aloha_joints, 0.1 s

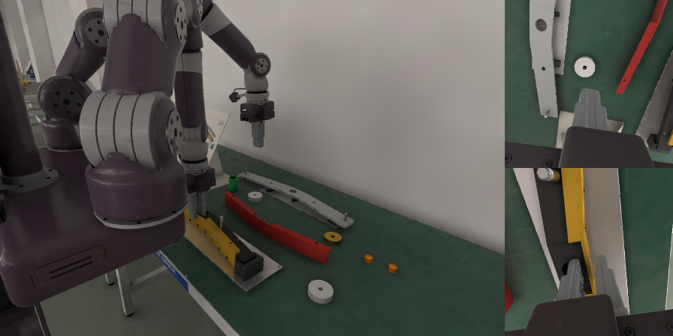R joints -46 31 27 115 -1 7 137, 272 27 58, 0 0 -100, -100 0 0, 18. L joints -19 32 14 83 0 47 -72, 504 39 207, 5 -2 -100, -100 0 -5, 0. Torso joints 734. Base. Camera -69 -565 453, 63 69 -37, 74 -67 2
[-0.326, 0.562, 0.243, 1.453, 0.004, 0.824, -1.252, 0.00, -0.796, 0.549, 0.468, 2.008, -0.020, 0.119, 2.384, 0.19, 0.734, 0.000, 0.000, 0.000]

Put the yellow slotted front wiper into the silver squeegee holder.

[-0.326, 0.561, 0.243, 1.454, 0.004, 0.825, -1.244, 0.43, -0.794, 0.551, 0.467, 2.006, -0.016, 0.123, 2.378, 0.19, 0.733, 0.000, 0.000, 0.000]
